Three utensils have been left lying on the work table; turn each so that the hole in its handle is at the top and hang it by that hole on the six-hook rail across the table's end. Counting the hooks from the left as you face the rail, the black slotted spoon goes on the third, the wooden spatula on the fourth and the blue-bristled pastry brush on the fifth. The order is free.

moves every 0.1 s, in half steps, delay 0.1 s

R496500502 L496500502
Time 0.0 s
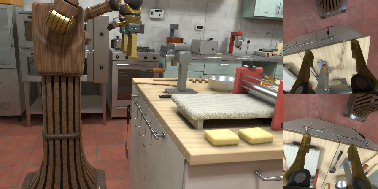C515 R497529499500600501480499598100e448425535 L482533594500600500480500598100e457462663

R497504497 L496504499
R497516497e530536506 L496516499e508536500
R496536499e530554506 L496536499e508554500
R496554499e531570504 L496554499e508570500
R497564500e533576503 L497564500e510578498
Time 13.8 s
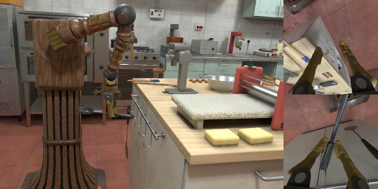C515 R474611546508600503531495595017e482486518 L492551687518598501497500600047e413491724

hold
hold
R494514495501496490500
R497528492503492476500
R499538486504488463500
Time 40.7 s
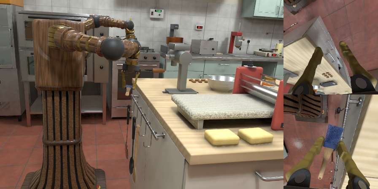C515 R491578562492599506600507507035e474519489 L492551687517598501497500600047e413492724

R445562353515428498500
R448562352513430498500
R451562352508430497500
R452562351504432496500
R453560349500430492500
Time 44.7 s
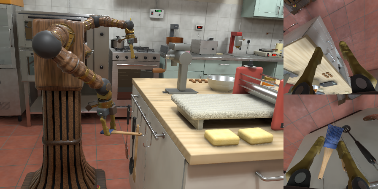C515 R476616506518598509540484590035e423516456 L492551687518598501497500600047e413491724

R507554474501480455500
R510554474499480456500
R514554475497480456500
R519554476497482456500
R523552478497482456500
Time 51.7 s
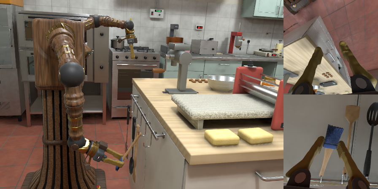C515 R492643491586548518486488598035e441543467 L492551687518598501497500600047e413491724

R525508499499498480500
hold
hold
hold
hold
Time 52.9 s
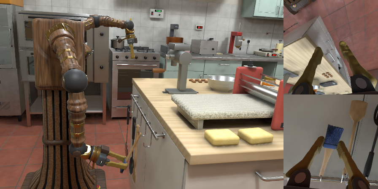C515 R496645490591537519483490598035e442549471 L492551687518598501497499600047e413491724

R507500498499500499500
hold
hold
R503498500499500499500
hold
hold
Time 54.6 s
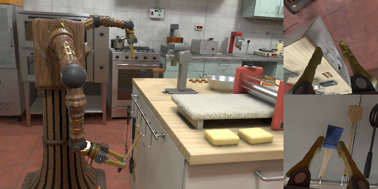C515 R494644490587545519484491598035e442545468 L492551687518598501497499600047e413491724

R528506499499500480500
R530506500500500479500
R531506499499498480500
R528504499499498480500
R521502498
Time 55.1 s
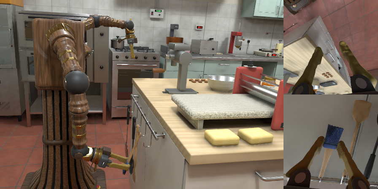C515 R499646490592534520482493598035e444552473 L492551687518598501497500600047e413491724

hold
R506498500
R503496500499502499500
hold
hold
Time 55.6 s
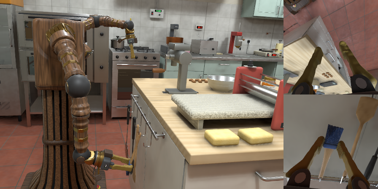C515 R501647490594529520481494598035e444556476 L492551687518598501497500600047e413491724

hold
R508498500498500493500
R515500498498498487500
R524502497498498485500
R530502497498498482500
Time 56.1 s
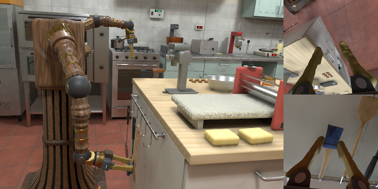C515 R502647490595526520481495598035e444557477 L492551687518598501497499600047e413491724

R531502499498500482500
R531502499496500483500
R527500500498500485500
R521500500498500487500
R516498501500500492500
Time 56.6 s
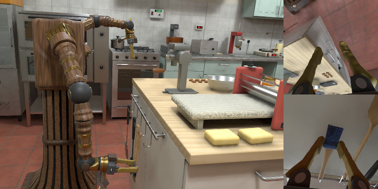C515 R508648489597514520479499598035e444565484 L492551687518598501497500600047e413491724

R510498501
hold
hold
R499498501500500500500
R499498501
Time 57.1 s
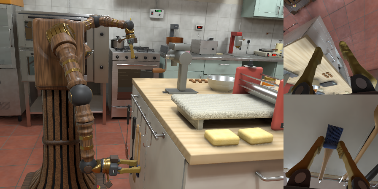C515 R511648489597510520479500598035e444568486 L492551687518598501497500600047e413491724

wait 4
R499498501
R500498503
hold
hold
hold
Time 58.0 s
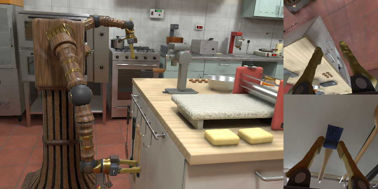C515 R511648490597510520480500598035e444568487 L492551687518598501497500600047e413491724

R499498501499500501525
hold
hold
hold
hold
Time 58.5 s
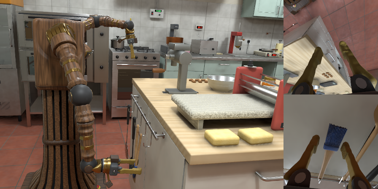C515 R511648490597510520480500598060e444568487 L492551687518598501497500600047e413491724

hold
R494498500
R486498498
R474496493
R461492483499500504500
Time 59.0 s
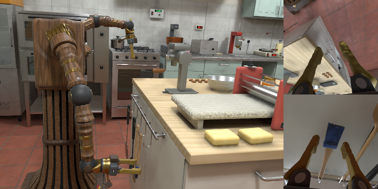C515 R510648490597511520480500598060e444568486 L492551687518598501497500600047e413491724

R455486470498500511500e497464462
R453478457497500521500e499440442
R461476454496500526500
R470476459495500523500
R480482471496500516500
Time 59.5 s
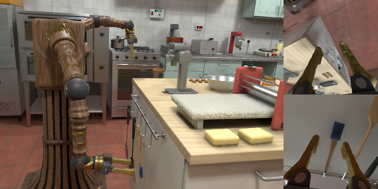C515 R502645483596522519480500598060e442559478 L492551687518598501497500600047e413491724

hold
R494494492499498504500
hold
hold
hold
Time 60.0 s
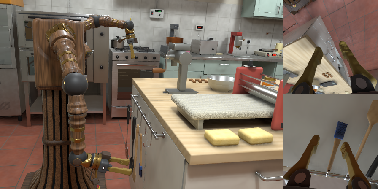C515 R500643480594527519480500598060e442553473 L492551687518598501497500600047e413491724

hold
hold
hold
hold
hold
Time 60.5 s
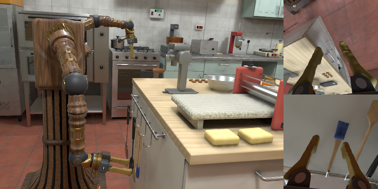C515 R500643480594527520480500598060e442553473 L492551687518598501497500600047e413491724

hold
hold
hold
hold
hold
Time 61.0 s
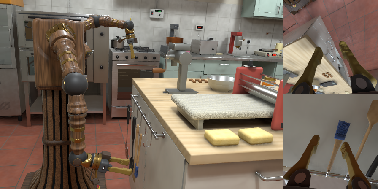C515 R500643480594527520480500598060e442553473 L492551687518598501497500600047e413491724

hold
hold
hold
hold
hold
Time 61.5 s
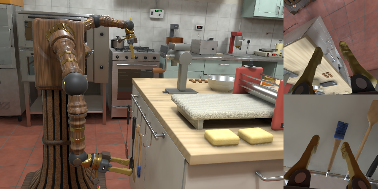C515 R500643480594527520480500598060e442553473 L492551687518598501497500600047e413491724

done
